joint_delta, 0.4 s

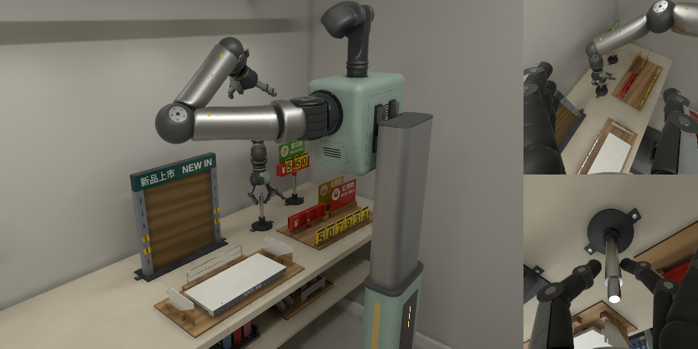R joints 79 17 -114 54 -62 7 -102, 620 -190 131, -2 -1 -100, -60 -80 2, 22, tips 0 -21 145, 23 99 132, 0 19 146, -23 103 129. L joints 89 64 -40 140 -64 18 -153, 416 73 681, 37 -77 -52, -92 -40 -6, 126, tips 0 76 145, 23 -74 147, 0 -74 147, -23 -74 147. Torso joints 941. Base. Camera -582 1177 898, 62 -71 -33, -76 -65 -2

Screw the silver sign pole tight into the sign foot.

R550476371529579579094501t500501500i500504496m500500500r500500500 B500500500
